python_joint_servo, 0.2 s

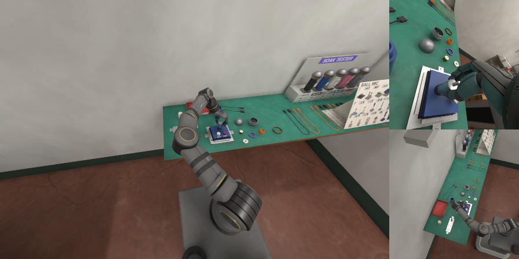R joints -38 78 -81 73 39 85 91, 513 -113 869, -1 0 -100, -53 -85 0, 21, tips 12 20 104, 20 54 105, 5 54 105. Torso joints 503. Base. Camera 15 145 1469, 62 -12 -78, -18 -98 0
arm.servo_j([-0.657, 1.362, -1.420, 1.277, 0.677, 1.488, 1.585])
arm.gripper.move(0.021)
arm.move_thumb(0.012, 0.020, 0.104)
arm.move_index(0.020, 0.054, 0.105)
arm.move_middle(0.005, 0.054, 0.105)
torso.move(0.503)
base.move(0.000, 0.000, 0.000)

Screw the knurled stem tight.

arm.servo_j([-0.661, 1.379, -1.439, 1.279, 0.701, 1.493, 1.572])
arm.gripper.move(0.006)
arm.move_thumb(0.013, 0.028, 0.102)
arm.move_index(0.019, 0.050, 0.104)
arm.move_middle(0.005, 0.049, 0.103)
